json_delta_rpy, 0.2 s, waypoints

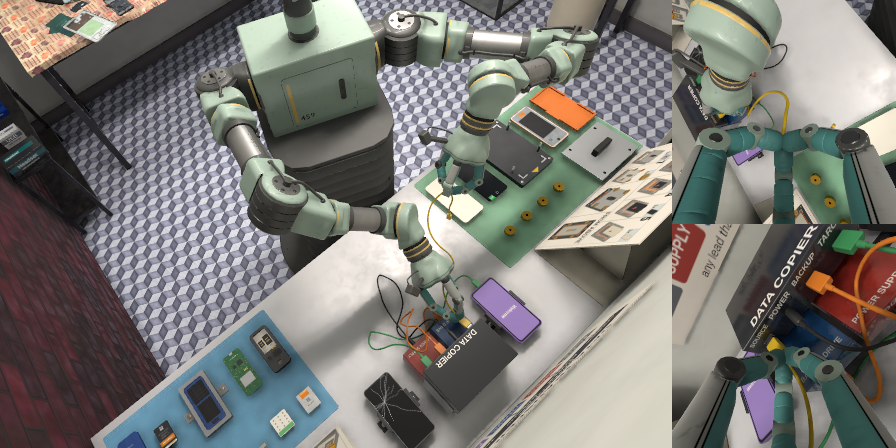R 625 120 887, 81 24 -54, -48 -28 -83, 0, tips 0 -6 146, 6 3 149, -7 4 149. L 408 186 1019, 30 -40 -86, -94 -24 -22, 0, tips 0 6 133, 7 -5 134, -7 -5 133. Base. Camera 871 -105 1873, -49 4 -87, 30 95 -12

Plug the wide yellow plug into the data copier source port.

{"right": {"position": {"x": 8.3, "y": 3.8, "z": 4.6}, "rotation": {"roll": 0.6, "pitch": -0.2, "yaw": 0.6}, "grip": 0.04, "thumb": {"thumb_x": 0.0, "thumb_y": 9.1, "thumb_z": -5.1}, "index": {"index_x": -20.0, "index_y": -11.8, "index_z": -14.0}, "middle": {"middle_x": 19.1, "middle_y": -10.8, "middle_z": -13.0}}, "left": {"position": {"x": 0.7, "y": 0.4, "z": -0.6}, "rotation": {"roll": 0.0, "pitch": 0.3, "yaw": 0.0}, "grip": 0.01, "thumb": {"thumb_x": 0.0, "thumb_y": -11.8, "thumb_z": -9.0}, "index": {"index_x": -15.9, "index_y": 10.1, "index_z": -14.1}, "middle": {"middle_x": 15.9, "middle_y": 9.1, "middle_z": -14.0}}, "base": {"forward": 0.2, "left": 0.1, "turn_left": 0.1}}
